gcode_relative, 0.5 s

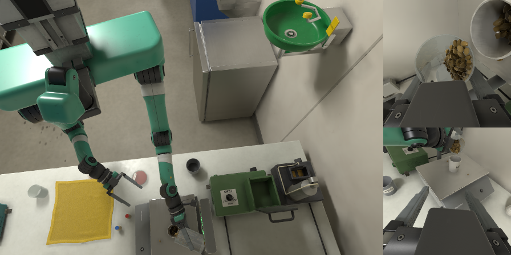R 321 -51 224, 70 52 -49, 59 -81 0, 80. L 600 118 198, 93 6 -36, -37 17 -91, 71. Base. Camera 573 133 1273, -40 17 -90, 39 92 0

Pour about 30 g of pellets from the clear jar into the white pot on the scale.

T2 G91 G1 X5.1 Y4.3 Z-8.9 A-14.3 B12.8 C-1.5 S66.4
